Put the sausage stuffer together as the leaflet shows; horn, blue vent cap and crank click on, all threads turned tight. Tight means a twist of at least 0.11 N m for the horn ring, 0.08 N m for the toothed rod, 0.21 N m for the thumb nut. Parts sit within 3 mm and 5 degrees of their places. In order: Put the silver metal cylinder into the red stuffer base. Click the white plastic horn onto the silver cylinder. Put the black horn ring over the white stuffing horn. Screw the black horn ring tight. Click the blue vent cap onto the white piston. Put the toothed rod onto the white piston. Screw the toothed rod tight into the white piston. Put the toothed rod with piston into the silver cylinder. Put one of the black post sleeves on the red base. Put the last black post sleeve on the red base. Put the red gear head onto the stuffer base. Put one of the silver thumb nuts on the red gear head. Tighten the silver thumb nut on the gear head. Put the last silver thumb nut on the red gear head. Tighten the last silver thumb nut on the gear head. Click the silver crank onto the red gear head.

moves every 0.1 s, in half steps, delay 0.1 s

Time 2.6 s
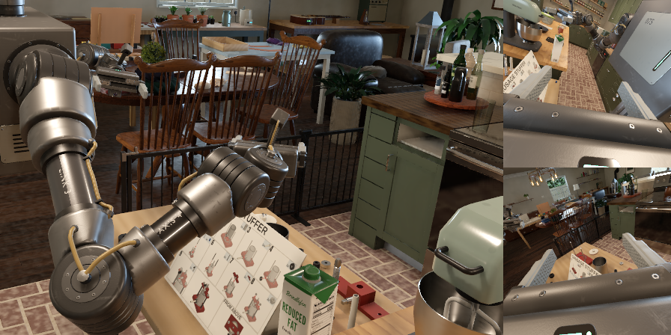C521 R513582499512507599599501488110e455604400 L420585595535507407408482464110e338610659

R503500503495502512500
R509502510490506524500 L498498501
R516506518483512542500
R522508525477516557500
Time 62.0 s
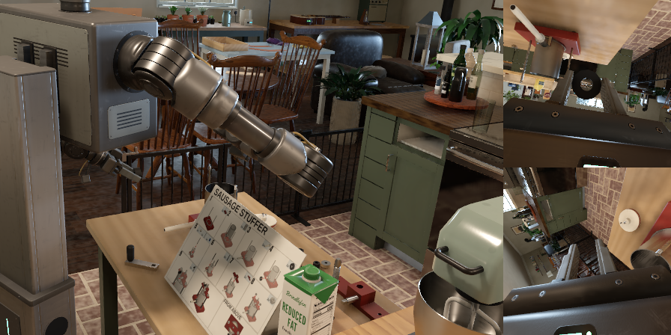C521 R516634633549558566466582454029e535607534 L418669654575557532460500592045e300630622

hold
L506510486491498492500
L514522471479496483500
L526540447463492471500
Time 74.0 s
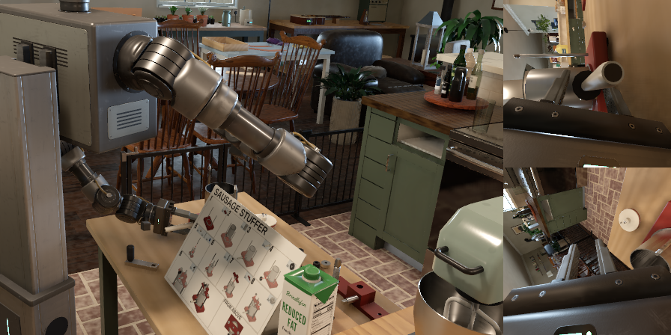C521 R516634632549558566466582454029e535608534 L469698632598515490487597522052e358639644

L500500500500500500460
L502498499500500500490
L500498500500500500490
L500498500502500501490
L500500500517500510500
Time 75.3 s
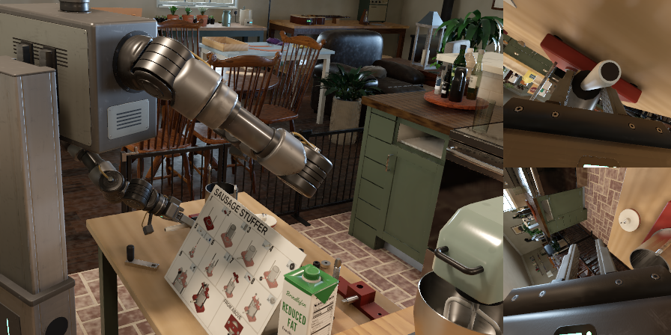C521 R516634632549558566466582454029e535608534 L468700634573560534449514585045e374634648

L493500506609500566500e658494390
L497496505591500557500
L499494504571500544500
L501494504543500527500
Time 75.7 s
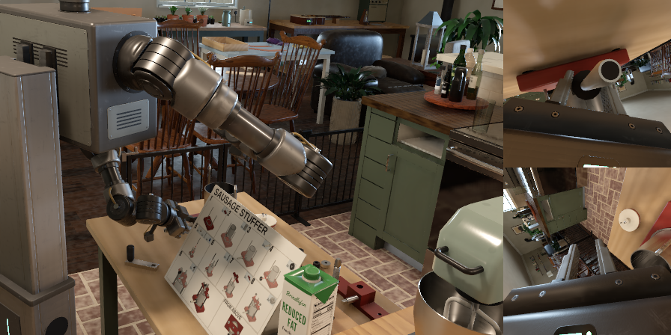C521 R516634632549558566466582454029e535608534 L466700635550549571458441570045e398633629

hold
hold
L502498501
hold
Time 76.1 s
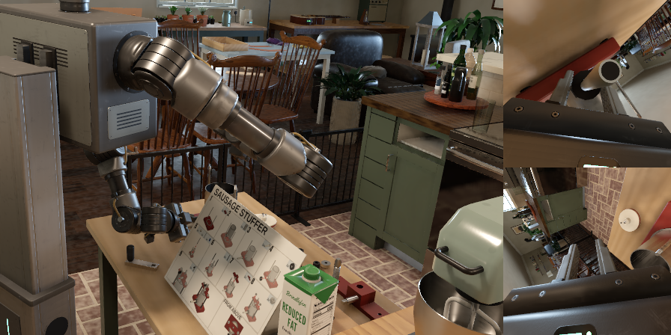C521 R516634632549558566466582454029e535608534 L466699636546544577464429561045e400633625

hold
L500498500502500499510
L500498500
hold
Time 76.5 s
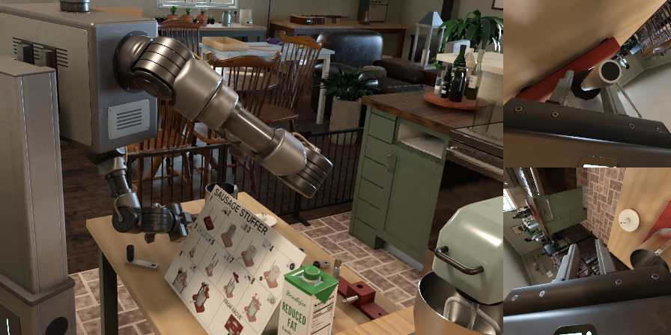C521 R516634632549558566466582454029e535608534 L467699636546543578464429561049e400633625

hold
L499504498485500490500
L501508496447500469500
L501508496414500448500e392508616
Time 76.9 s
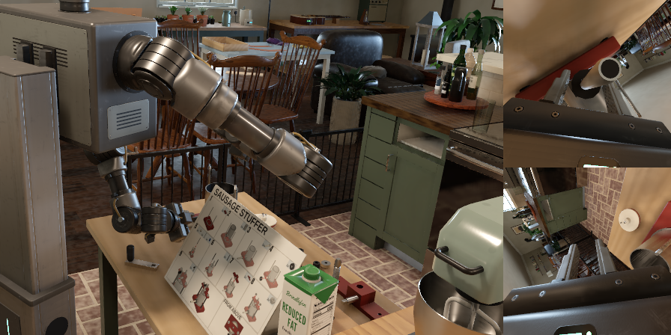C521 R516634632549558566466582454029e535608534 L467700635548546575461434565055e396634630

L505500496396500434500e352508622
L507494494391500432500
L506492492388500430500e353496576
L505494490389502432500e384492554
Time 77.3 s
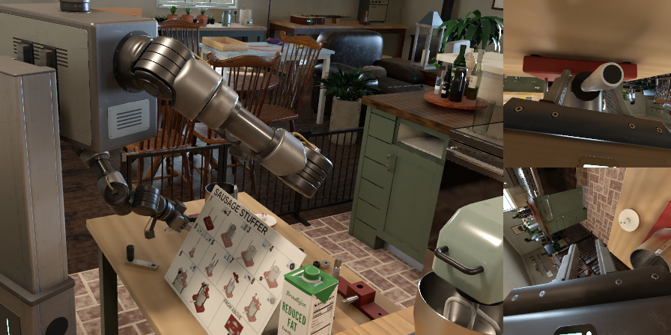C521 R516634633549558566466582454029e535608534 L468700635570561538448506585055e369635649

L505496488391504432500e418494528
L503496489391504434500e444508493
L502492491389502432500e469524459
L496492495405502444500
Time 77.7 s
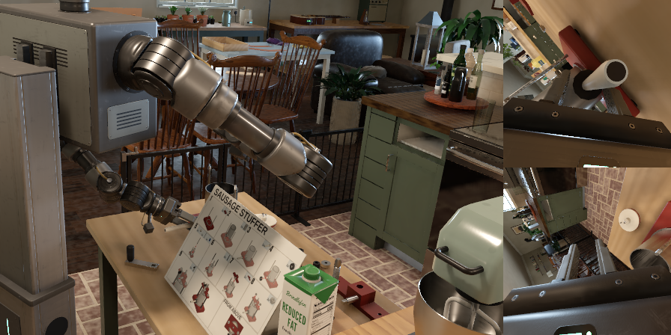C521 R516634632549558566466582454029e535607534 L469699633593537501468578553055e358636649

L494496495442502465500
L497498497477502486500
hold
hold
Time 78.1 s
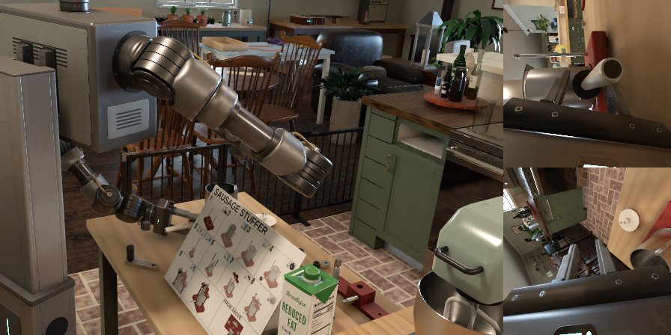C521 R516634632549558566466582454029e535608534 L469698632598515490487597522055e358639643

L501500502500500500460
L500498500500500500460
L500498500500500500460
L500498500500500500490
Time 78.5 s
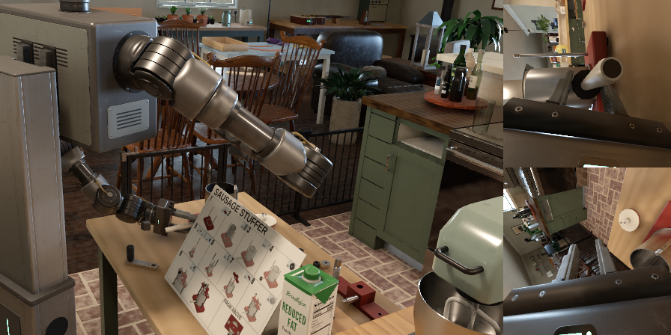C521 R516634632549558566466582454029e535608534 L469698633598516490487597522045e358639643

L500498500502500499490
L500500500517500510490
L500502500538500522500
L501504502565500539500e501470554
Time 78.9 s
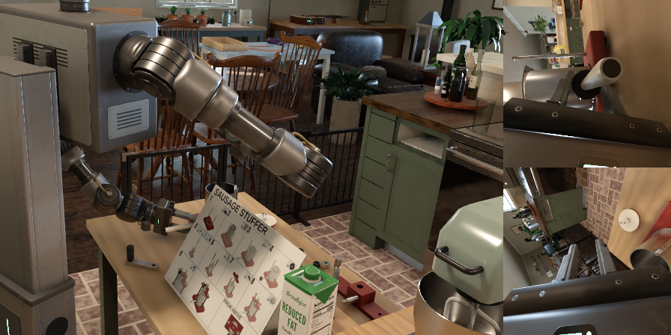C521 R516634632549558566466582454029e535608534 L469699633597523493481593532045e357638646

L499506504588500552500
L496506507603500562500e536478531
L496504507608500565500
L496502507609500566500e587506471
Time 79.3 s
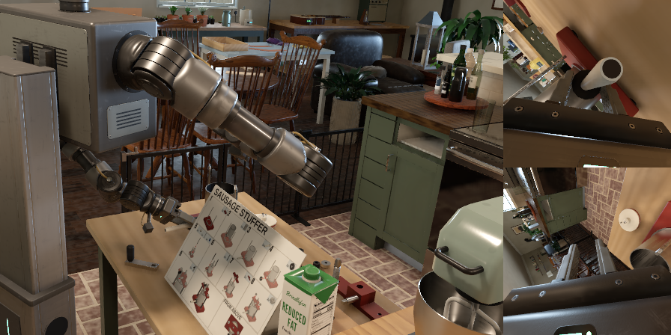C521 R516634632549558566466582454029e535607534 L468700634582554518453544577045e363634652

L496502507609500566500
L494502508609502566500e648500420
L493500506609502566500e658492392
L495498506594500558500e632490387
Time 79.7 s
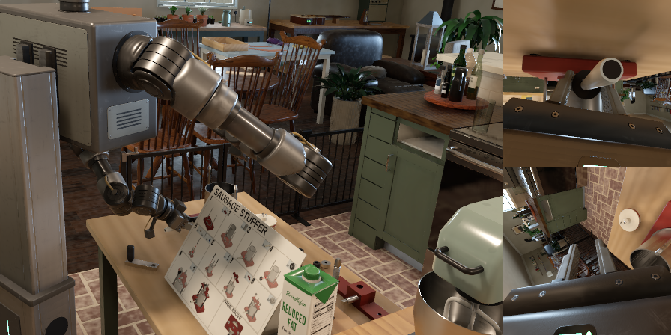C521 R516634632549558566466582454029e536607534 L467700635557556560452462579045e388634638

L499496504571500544500
L501496504541500526500e546496443
L501498502520500511500
L501498502
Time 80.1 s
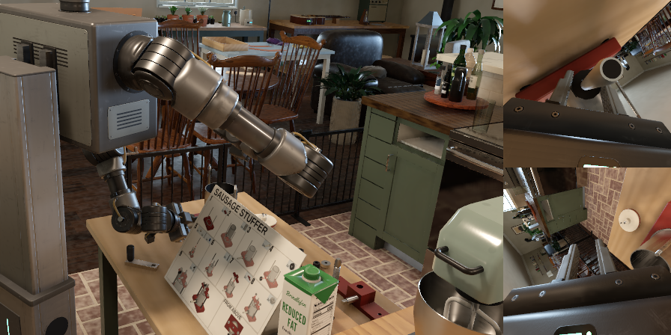C521 R516634632549558566466582454029e535608534 L467699636546543578464430561045e400633625

hold
hold
L502498501500500500510
hold
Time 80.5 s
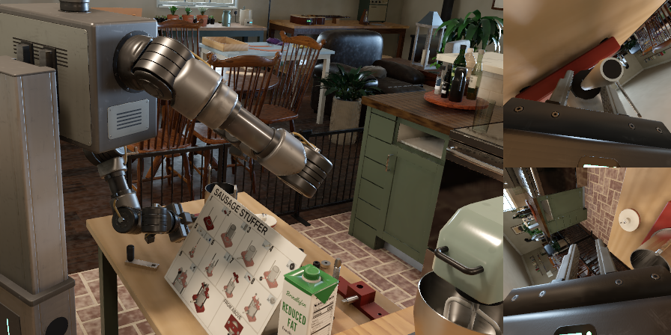C521 R516634632549558566466582454029e535608534 L467699636546543578464429561049e400633625

hold
hold
L499504498485500490500
L498508494449500469500
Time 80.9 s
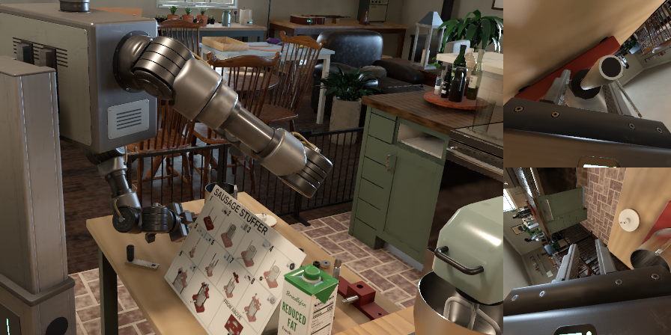C521 R516634632549558566466582454029e535608534 L467699636546545577463431562055e399633626

L501508496414500448500e391508615
L505500496396500434500e352508622
L507494496391500432500
L506494492391502432500e357498575
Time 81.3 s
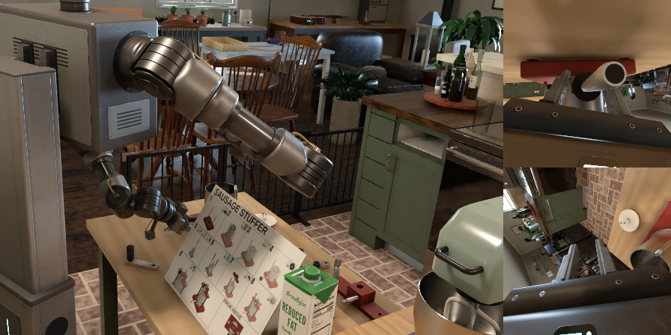C521 R516634633549558566466582454029e535607534 L468700635566561544448495585055e376635645

L505494488389502432500e384492552
L505494488389502432500e417494528
L503494489389502432500e444508493
L502494493389502432500e472526460
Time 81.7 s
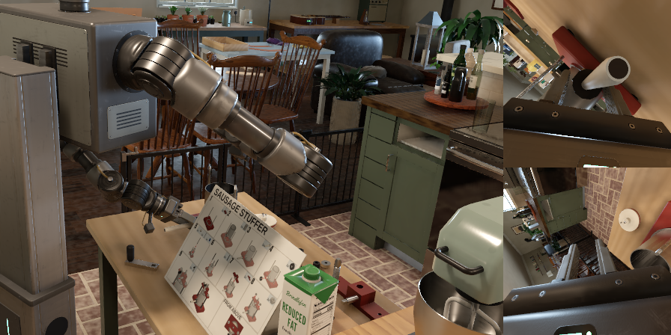C521 R516634632549558566466582454029e535608534 L469699634591542505464571560055e359635651

L498494492404504442500
L496496495442504465500
hold
L501498498497500497500
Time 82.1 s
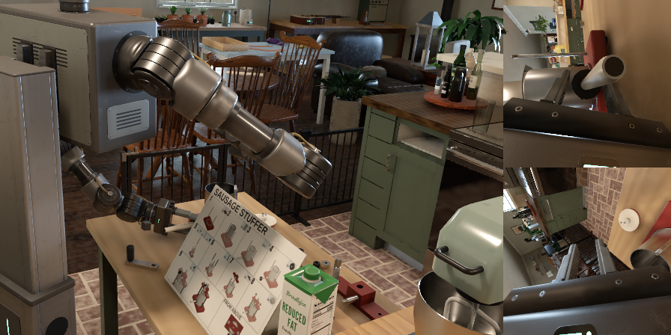C521 R516634632549558566466582454029e535608534 L469698633598516490487597522055e358639643

hold
L498500501500500500460
L498500501500500500460
L500500500500500500460
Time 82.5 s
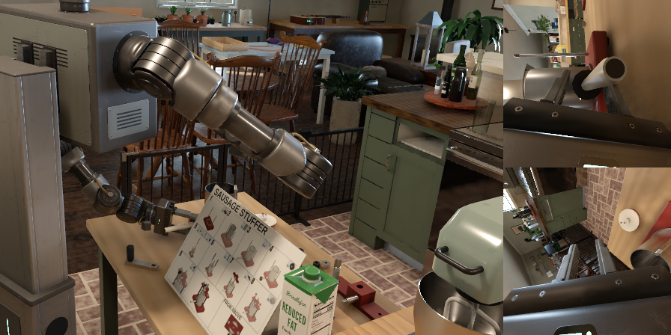C521 R516634632549558566466582454029e535608534 L469698633598515490487597522054e358639643

L499500498500500500460
L502500499500500500490
L500498500500500500490
L500498500502500501490
L500500500515500510500
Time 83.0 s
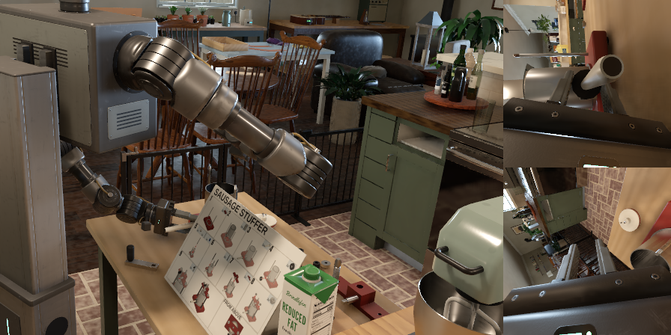C521 R516634632549558566466582454029e535608534 L469698633598515491487597522045e358639643

L500502500536500523500
L501504502565500539500e500470552
L499506504588500554500
L496506507604502564500e539478533
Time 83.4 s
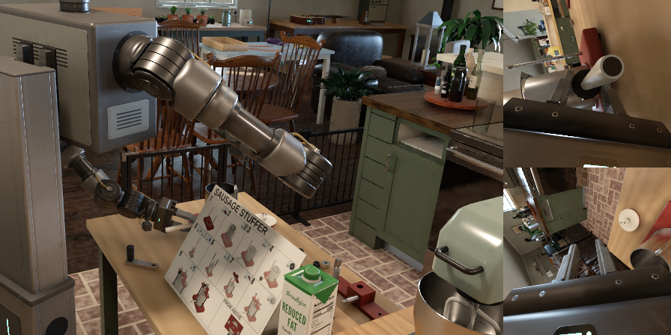C521 R516634632549558566466582454029e535607534 L469699633594534499471582549045e358635651

L496506507608500565500
L496504507609500566500e590504472
L496502507608500565500
L494502508609502566500e646500422
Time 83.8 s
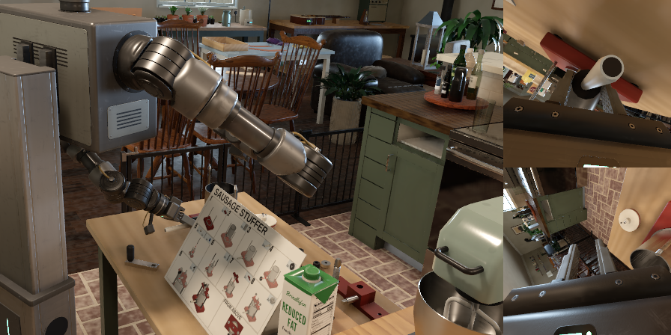C521 R516634632549558566466582454029e535608534 L468700634572560534449514585045e373635647

L493502506607502567500e657494394
L495498506591500557500
L499496504571500544500e586494402
L501496504541500526500
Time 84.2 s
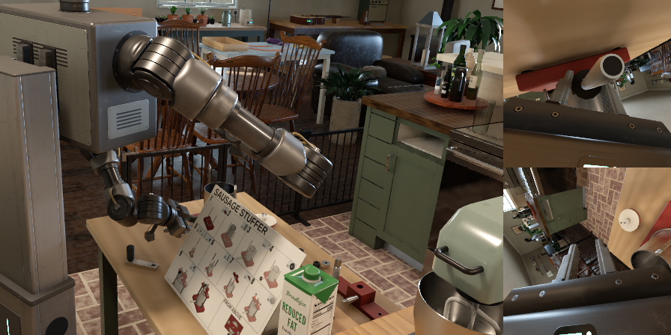C521 R516634632549558566466582454029e535608534 L467700636550549572458441569045e397634628

L503496503520500511500
L502498501
hold
hold
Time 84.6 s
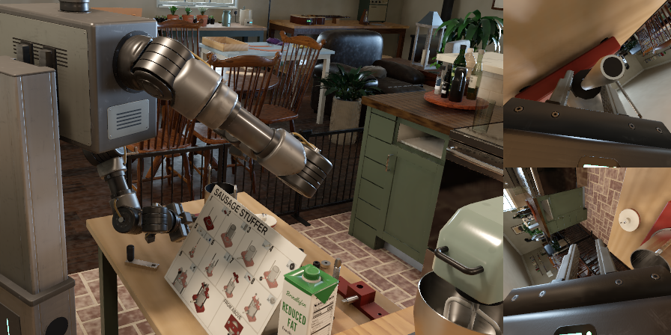C521 R516634632549558566466582454029e535608534 L467699636546543578464429561045e399634624

L500498500501500498510
hold
hold
L500500500500500500500
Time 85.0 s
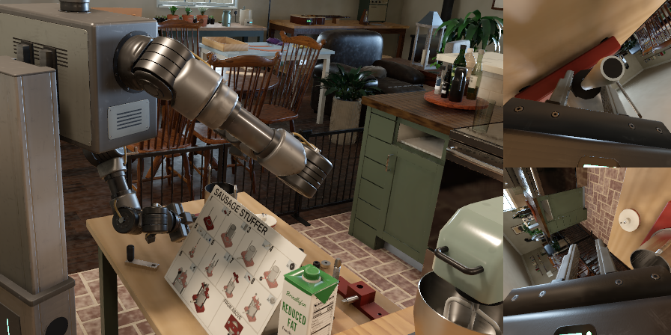C521 R516634632549558566466582454029e535608534 L467699636546543578464429561054e400634624

L499504498485500492500
L501508496447500469500e447502578
L503508495414500448500e395506618
L506500498396500434500e352508622
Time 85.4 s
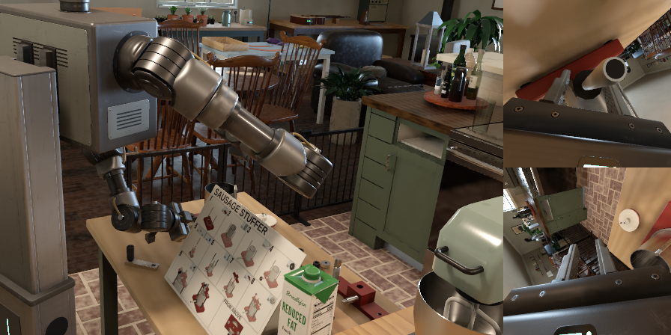C521 R516634632549558566466582454029e535608534 L467701635551552568457447573055e391634636

L505496496391500432500
L507492494390502430500e355498575
L505494488391502432500e386492552
L505494488391502434500e418494528
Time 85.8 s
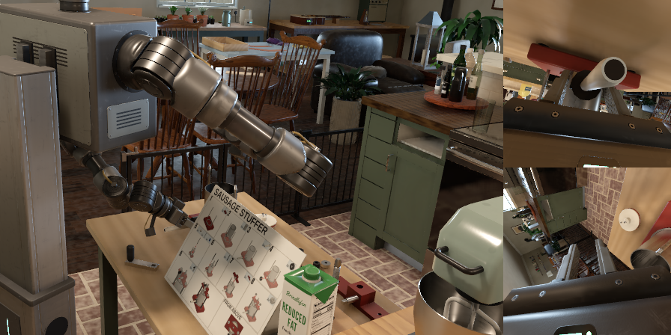C521 R516634633549558566466582454029e535608534 L469700635577558528450527582055e364635651

L504496491389502434500e444508495
L502494493389504432500e472524460
L498494494402504441500
L494494495442502465500
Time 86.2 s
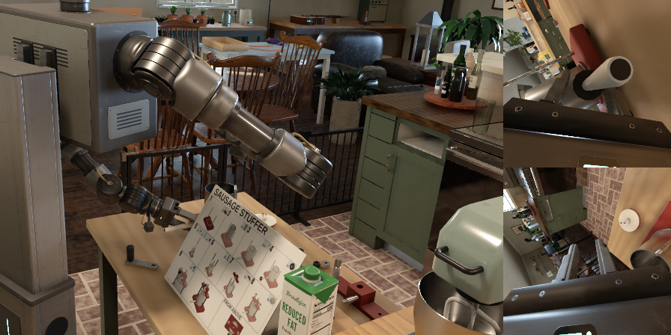C521 R516634632549558566466582454029e535608534 L470699633596526495478590538055e358638645

hold
L499500498497500497500
hold
hold
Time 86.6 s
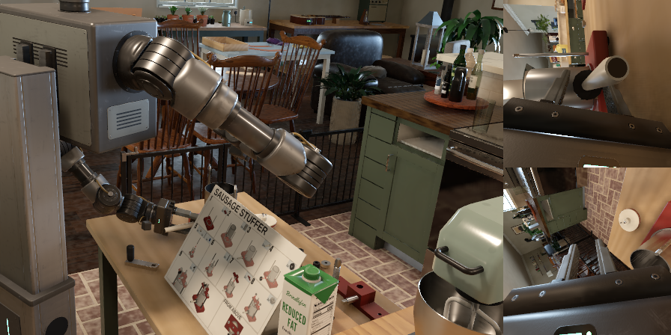C521 R516634632549558566466582454029e535608534 L469698633598515491487597522055e358640642

L500500500501500502460
L500500500501500502460
L500498500500500500460
L500500500500500500460
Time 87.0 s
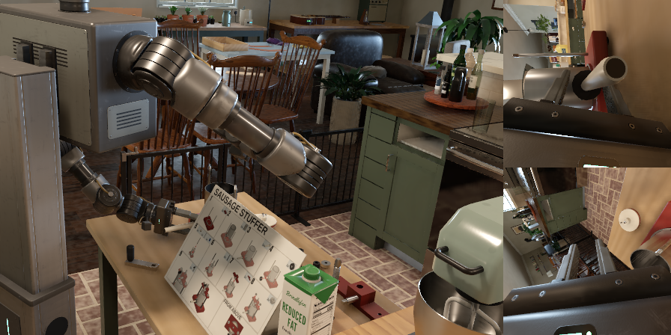C521 R516634632549558566466582454029e535608534 L469698633598516491487597522045e358639643

L500498500502500499490
L500500500517500510490
L501502502537500521490
L501504502565500539500e499472554
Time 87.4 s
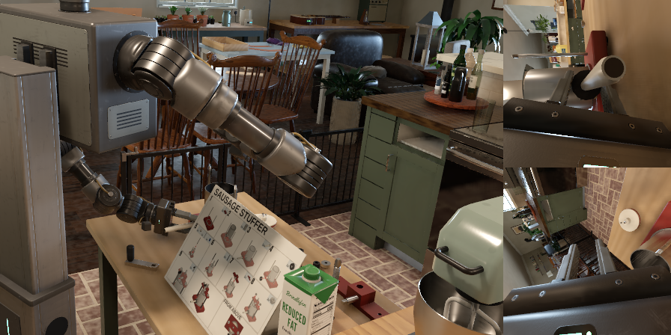C521 R516634632549558566466582454029e535608534 L469699633598520492483594528045e357638645

L499506504588500554500
L495506506603502562500e536478531
L496504507608502565500
L496502507608502565500e587504471
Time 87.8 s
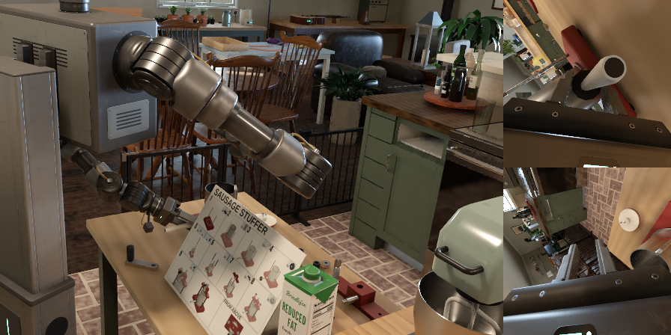C521 R516634633549558566466582454029e535607534 L469700634584552514456553573045e363634651

L496500507608500565500
L494500508608500565500e648502420
L493500506608500565500e657494394
L497496505594500558500
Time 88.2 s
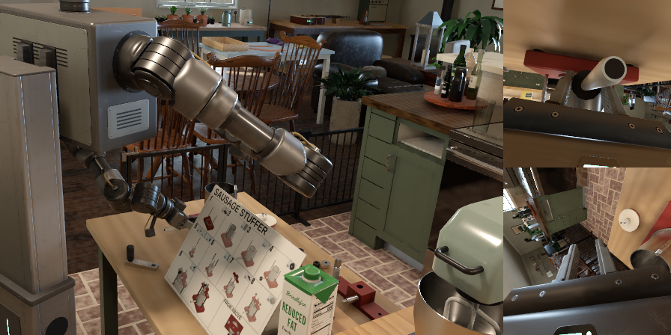C521 R516634632549558566466582454029e535608534 L468700635560558555450473582045e388635638

L499496504572500546500
L501494504541500526500e546494443
L501496502520502511500
hold
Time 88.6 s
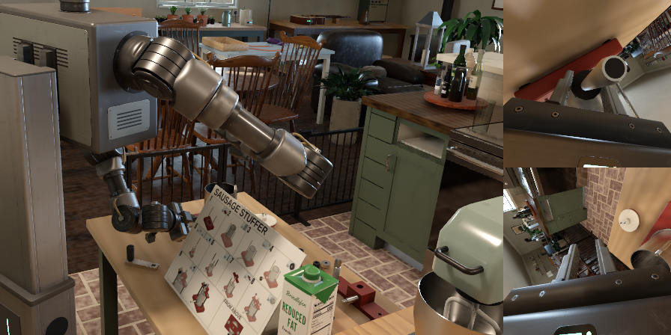C521 R516634632549558566466582454029e535608534 L467699636546544577463430561045e399634625

L502498501
hold
L502498499501500498510
hold
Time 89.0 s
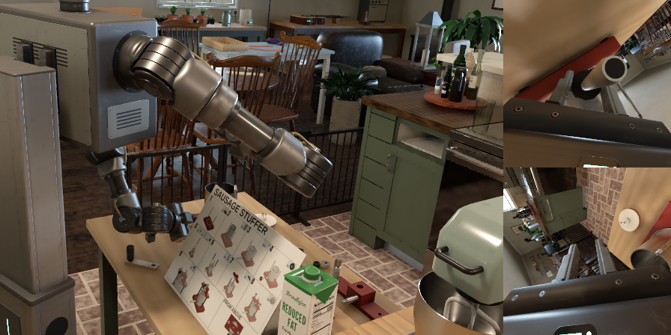C521 R516634632549558566466582454029e535608534 L467699636546544577464429561045e399634625

hold
L500498500500500500500
L498504499485500492500
L499508496448500471500
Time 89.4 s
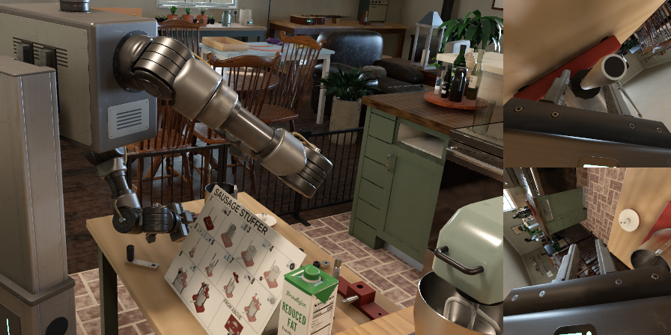C521 R516634632549558566466582454029e535608534 L468699636546543577464430561055e399634625

L501508496414500448500e391508615
L506500498396500434500e353508619
L507496496390500430500
L506494492388500430500e355498575
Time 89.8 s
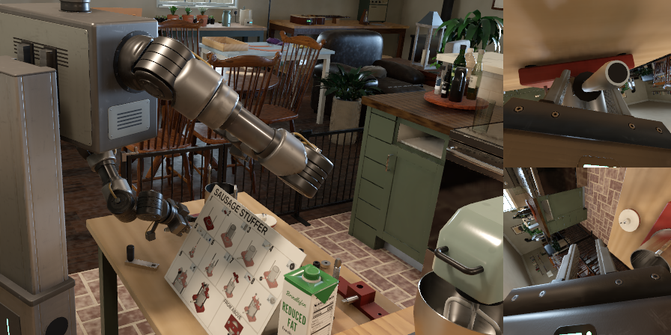C521 R516634632549558566466582454029e535607534 L468701635563560549449485585055e376635645

L505494488389502432500e386494552
L505494488391504434500e418496528
L504494491389504434500e444508495
L502494493389502434500e474524460
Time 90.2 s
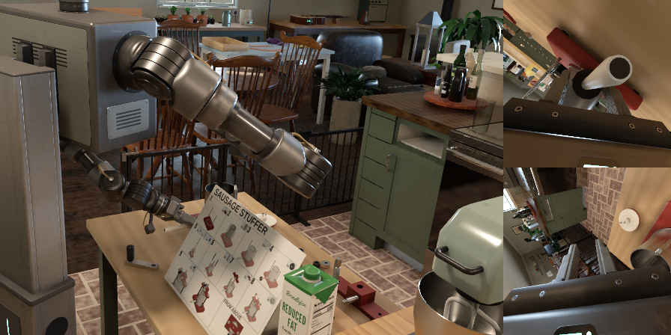C521 R516634632549558566466582454029e535608534 L470699634588546509460563566055e358635651

L498494494404502442500
L496496493442502465500
L497498497
hold
